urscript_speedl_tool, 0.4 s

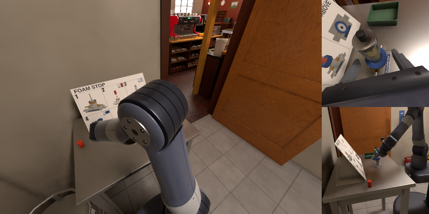R -135 501 424, 43 67 60, 82 0 -58, 81. Camera 580, 0 63 78, 100 0 0

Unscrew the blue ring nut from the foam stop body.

speedl(in_tool([-0.005, 0.002, 0.041, -1.01, -0.01, 0.89]), a=5)
rq_move(67)
